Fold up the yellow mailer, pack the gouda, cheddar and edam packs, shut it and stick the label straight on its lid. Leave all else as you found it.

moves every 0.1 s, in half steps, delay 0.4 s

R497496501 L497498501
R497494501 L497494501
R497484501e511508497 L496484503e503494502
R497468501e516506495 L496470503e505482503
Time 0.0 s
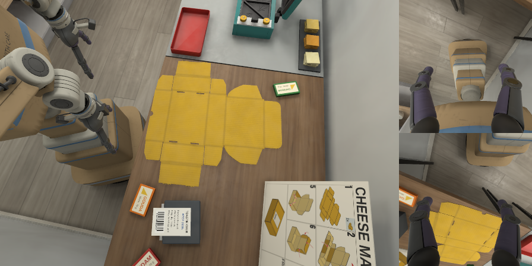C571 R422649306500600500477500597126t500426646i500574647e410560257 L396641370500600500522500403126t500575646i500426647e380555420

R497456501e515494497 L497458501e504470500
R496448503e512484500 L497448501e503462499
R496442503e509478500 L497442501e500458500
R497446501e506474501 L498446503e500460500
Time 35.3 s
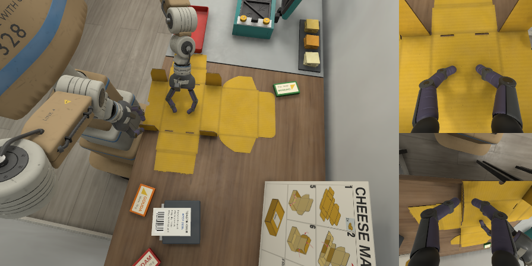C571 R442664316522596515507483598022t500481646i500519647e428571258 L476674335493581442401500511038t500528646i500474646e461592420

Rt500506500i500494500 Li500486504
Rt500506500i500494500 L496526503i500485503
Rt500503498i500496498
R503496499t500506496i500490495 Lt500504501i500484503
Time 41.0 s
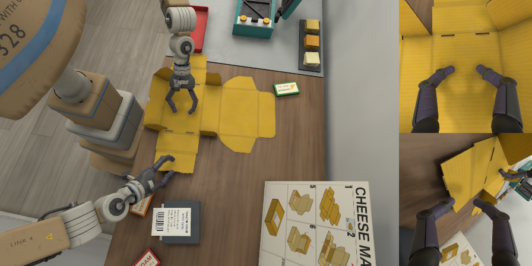C571 R469666279549567555513431571035t500471647i500523647e394583224 L476674335494581442401501511042t500530646i500471647e461592421

R505440556t500501499
R505448560t500498500
R508454567 Li500483503
R506466570
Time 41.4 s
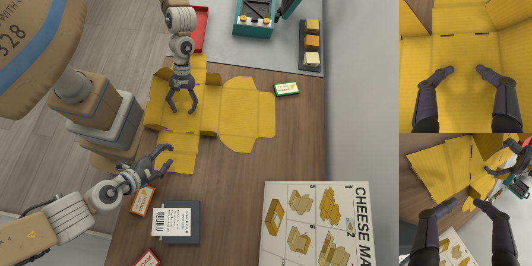C571 R470652286549567556513431571028t500478646i500523647e395576222 L476674335494581442401501511042t500529646i500470647e461592420

R508474571 Li500484503
R506484570e544496532
R506492567
R504498562 Li500484503
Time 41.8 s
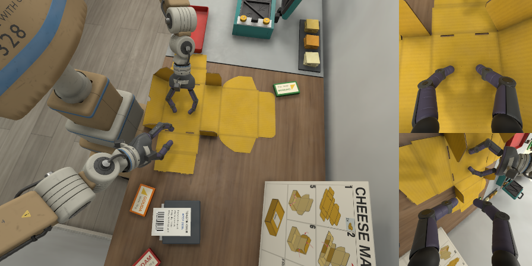C571 R471642299549567556513431571029t500477646i500523647e399573223 L476674335494581442401500511042t500529646i500470647e461592420

R505504553
R503502536 Lt500504501i500485503
R501500519
R498494487
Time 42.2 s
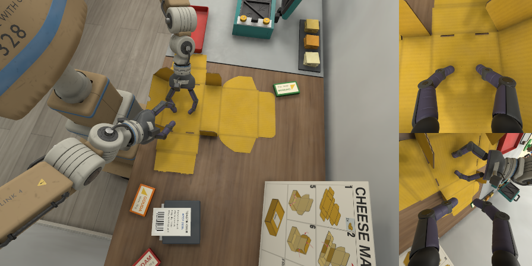C571 R473639314549567556513431571029t500477646i500523647e408572230 L476674335494581442401500511042t500529646i500470647e461592420

R493488455
R492478429
R490468421e451466452
R512478442490498501500t500501500i500498500
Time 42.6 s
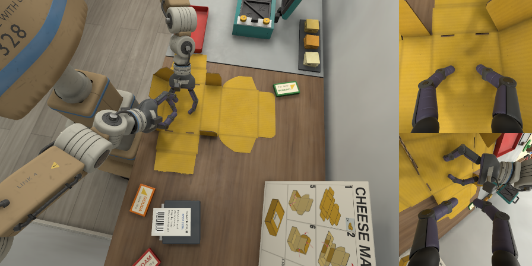C571 R474640320549567556513431571029t500477646i500523647e413574235 L476674335494581442401501511042t500529646i500471647e461592420

R551506478469494501500t500505499i500492498 Lt500503501i500485503
R584528510455490502500t500501500i500498500
R593534522449490501500t500505499i500493498
R585536520452492500500t500501500i500498500
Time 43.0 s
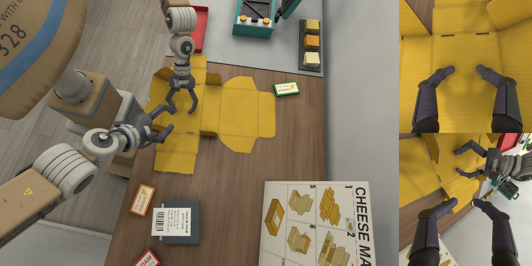C571 R472635306549567556513431571029t500477646i500523647e405570227 L476674335494581442401501511042t500529646i500471647e461592421

R575538517456494501500t500505499i500492498 Lt500502502
R562540512463494500500t500499501i500503502
R551544511469496498500
R536548509478496499500
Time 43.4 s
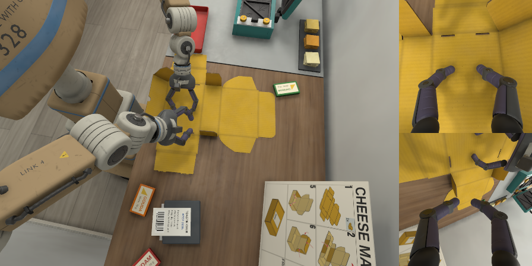C571 R489641307545582536508456589019t500481645i500517645e419564240 L477674335494581442401501511042t500530646i500471646e461592420

R524550507484498500500i500502500 Lt500502501
R514554503491500500500
R504556500 Li500486503
R501544498498500499500e498524524
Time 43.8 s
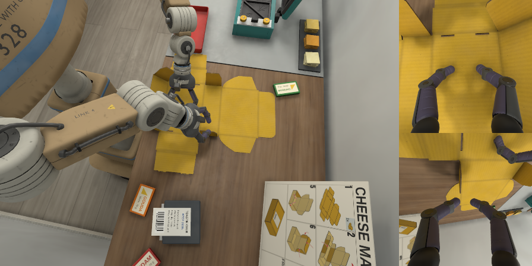C571 R501650309543588518504479598020t500481646i500518647e431565263 L476674335494581442401500511042t500529646i500471647e461592420

R498522499e498512512
Re497504501
hold
hold
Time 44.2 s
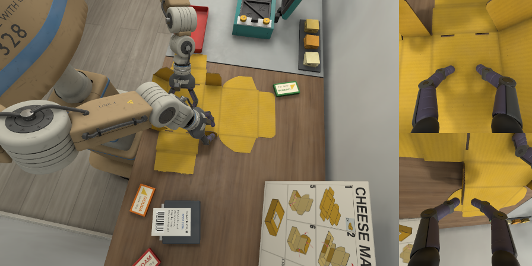C571 R504662309543589513504484599021t500481646i500519647e432572274 L476674335494581442401501511042t500529646i500471647e461592420

R481472485510502499500t500496500i500504500
R459446470519504499500
R438444451531506499500e459466360
R425464442539506499500e435490354
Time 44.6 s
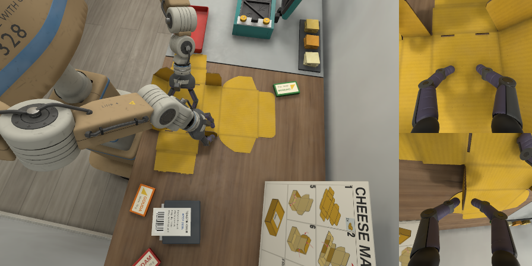C571 R504664309543589513503484599022t500481646i500519646e432574275 L476674335494581442401501511042t500529646i500471647e461592420

R410482431547508499500e405512346 Li500486502
R404498425548508500500e386526360
R413514426544508499500 Li500487502
R426526428539506499500 Lt500502501
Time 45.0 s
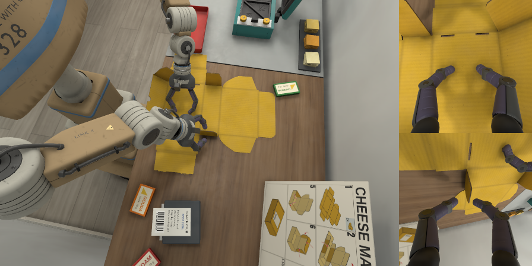C571 R495655303545586525506470595029t500477646i500522647e428569257 L476674335494581442401501511042t500529646i500471647e461592420

R439542433531504499500 L495526504
R458548444522504498500
R474556456512502500500 Li500488503
R485560466
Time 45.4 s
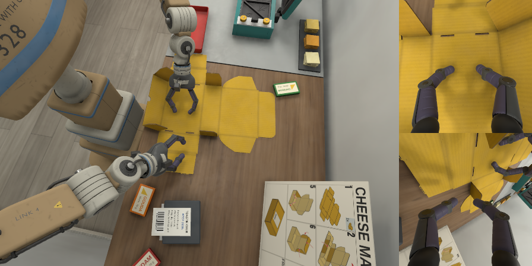C571 R477656288548574547512441580029t500477646i500523647e408573230 L476674335494581442401500511042t500529646i500470646e461592421

R494550483502500501500
R498538492 Li500488503
R500518500
Li500489503
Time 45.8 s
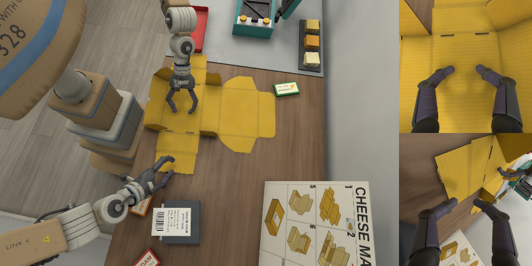C571 R469666277549567556513431571029t500477646i500523647e395581223 L476674335494581442401500511042t500529646i500470646e461592420

Rt500497501
R498500503500500500500t500496501
Rt500495501
Rt500494501 Lt500502501
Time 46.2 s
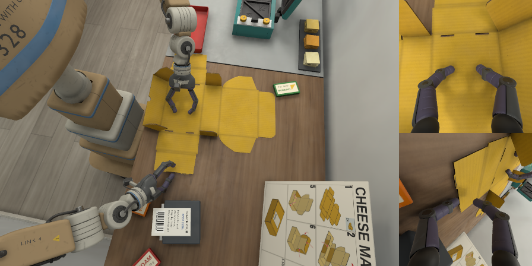C571 R469673275549567556513431571027t500480645i500523647e395586225 L476674335494581442401501511042t500529646i500470646e461592420

R499500506t500494502
R499500511t500494502
R498500515t500493502 Li500489503
R500500516
R500500516t500493502
R500498516
R498498515 Li500490503
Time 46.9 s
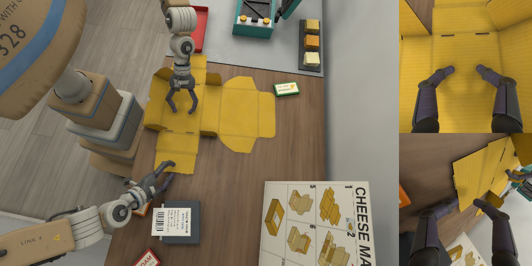C571 R469673276549566556513431571028t500478645i500523647e395586225 L476674335494581442401501511042t500529646i500471646e461592420

R499496513t500495502
R498492512e504494500
R499488511t500498501e505490498
R499484511t500501500
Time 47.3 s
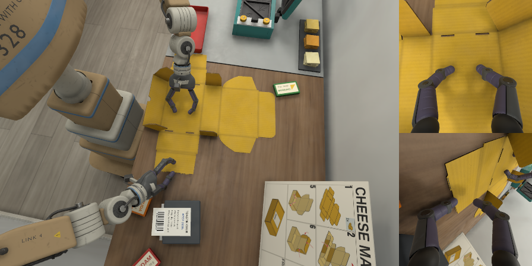C571 R469672278549567556513431571030t500476646i500523647e396586226 L476674335494581442401501511042t500529646i500471646e461592420

R500480509t500504500
R498474508t500506499
R499474511t500508499 Lt500501501
R499482511t500509498
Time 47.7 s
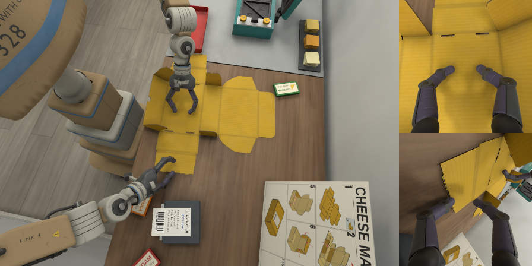C571 R469670279549567556513431571036t500470648i500523647e396584225 L477674335494581442401501511042t500530646i500471646e461592420

Rt500509498
Rt500510498
Rt500510498
Rt500510498
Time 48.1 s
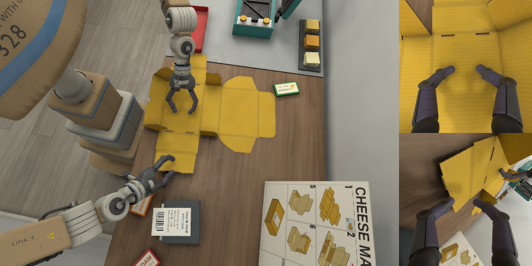C571 R469666279549567555513431571036t500470648i500523647e395582224 L477674335494581442401501511042t500530646i500471646e461592421

hold
Rt500509498 Lt500500501
hold
Rt500507498
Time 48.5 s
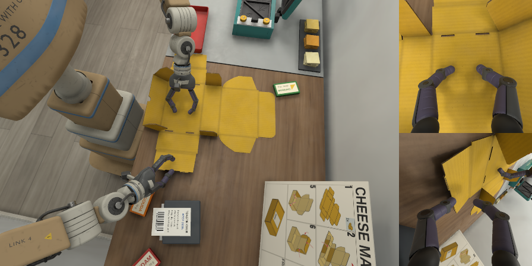C571 R469666279549567555513431572032t500474647i500523647e395582223 L477674335494581442401501511042t500530646i500471646e461592421

hold
R499496511t500506498
R500480516
R500462521t500505498
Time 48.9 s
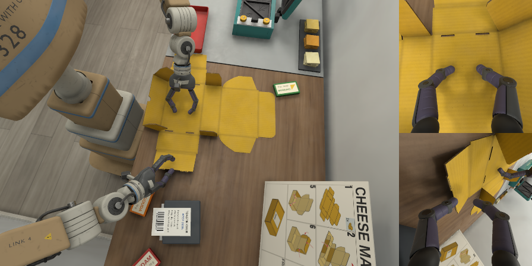C571 R469666279549567555513431572029t500477646i500523647e395582223 L477674335494581442401501511042t500530646i500471646e461592421

R500452528t500504499
R500448532t500503499
R501448539t500502500 Lt500500502
R503450543t500501500
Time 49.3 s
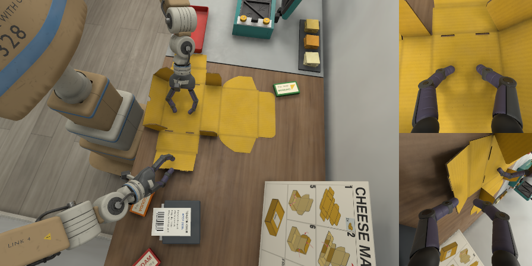C571 R469664280549567555513431571028t500479645i500523647e395581223 L477674335494581442401501511042t500529646i500471646e461592421

R503452548 Li500491503
R503456548t500500501 Li500491503
R502474533t500499500 Lt500501501
Rt500499500
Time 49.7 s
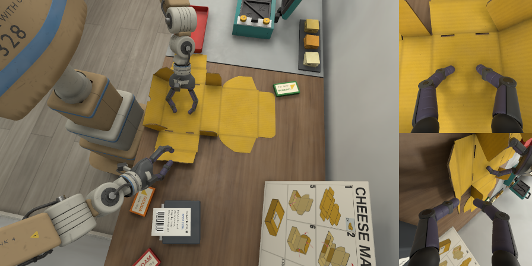C571 R470654285549567556513431571026t500480645i500523647e395576222 L476674335494581442401501511042t500529646i500471647e461592421

Rt500499500 Li500491503
Lt500501500
R499496506t500499501e507496504
R501488526e517494510
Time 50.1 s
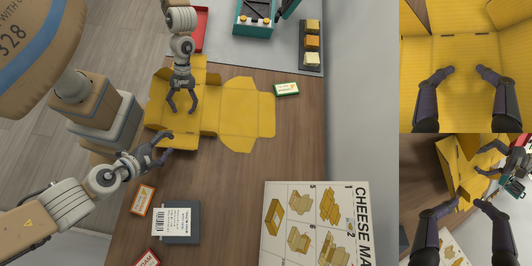C571 R471647293549567556513431571027t500479646i500523647e397574223 L476674335494581442401500511042t500529647i500471647e461592420

R504480546e524494514 Li500491502
R505480556e532496520
R504482558
R505488556
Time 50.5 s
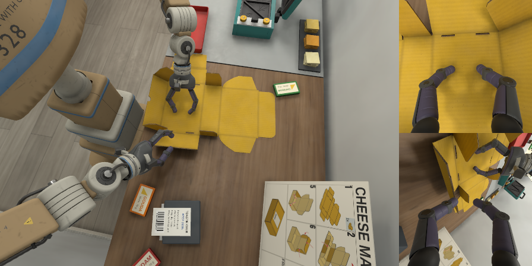C571 R471646294549567556513431571029t500477646i500523647e398573223 L477674335494581442401501511042t500530646i500471647e461592421

R505492553 Lt500500501
R504494541t500501499
hold
R496498482
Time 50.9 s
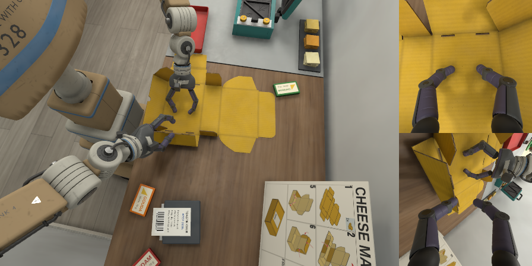C571 R472642305549567556513431571030t500476646i500523647e404572226 L477674335494581442401501511042t500530646i500471647e461592420

R494500446
R490508423t500499500
R490516416 Lt500500501
R490528416t500499501
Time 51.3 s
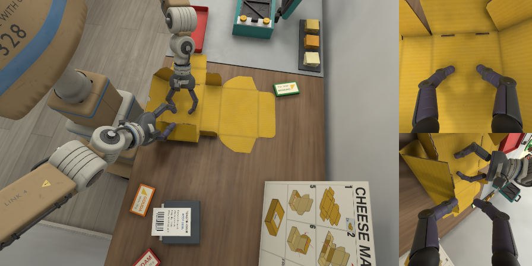C571 R473642311549567556513431571029t500477646i500523647e408573230 L477674335494581442401501511042t500530646i500471647e461592420

R491538414e462504478
R490552416e471510486
R491564426
R492582445
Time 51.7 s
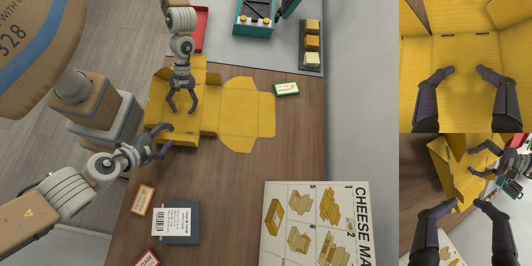C571 R471644296549567556513431571030t500477646i500523647e400573224 L476674335494581442401501511042t500529646i500471647e461592420

R496586463
R497556485
R498520495
hold
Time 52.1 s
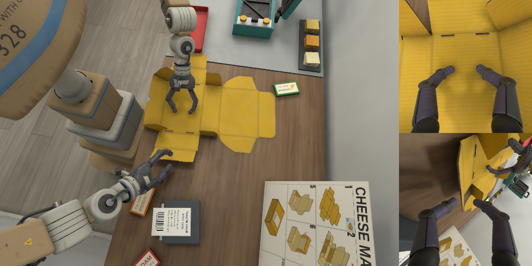C571 R469656279549567556513431571030t500476646i500523647e393575221 L476674335494581442401501511042t500529646i500471647e461592420

hold
R499498502
hold
hold
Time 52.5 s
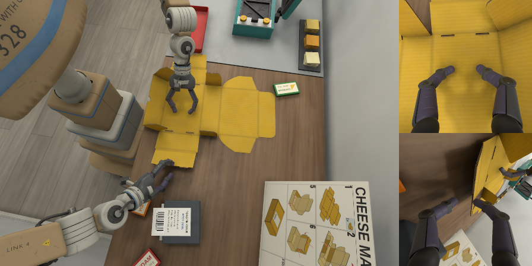C571 R469666276549566556513431571030t500476646i500523647e394582223 L476674335494581442401501511042t500529646i500471647e461592420

R500500504
Li500492503
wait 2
R498492529
R498488556t500498500i500502500 Li500492502
R500492564
